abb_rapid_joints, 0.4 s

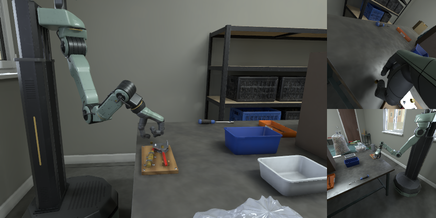R joints 60 27 96 37 -106 -57, 461 -407 28, 0 1 -100, 97 22 1, 5, tips 22 39 129, 24 74 131, 8 52 90, -13 49 80. Torso joints 484. Base. Camera 316 -1266 361, 22 95 -22, 97 -22 1
MoveAbsJ [59.8,27.0,95.7,37.2,-106.3,-56.5], vmax, fine, tool0;
g_MoveTo 4.7;
Set_thumb [21.9,39.3,128.5];
Set_index [24.0,74.1,130.5];
Set_middle [8.1,52.2,89.5];
Set_ring [-13.3,48.7,79.5];
Set_torso [484.0];
Set_base [0.0,0.0,0.0];

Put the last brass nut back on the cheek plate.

MoveAbsJ [59.8,26.6,96.0,36.8,-105.6,-56.0], vmax, fine, tool0;
g_MoveTo 7.7;
Set_thumb [21.9,37.3,128.5];
Set_index [23.0,76.1,130.5];
Set_middle [8.1,52.3,89.7];
Set_ring [-13.3,48.5,79.1];
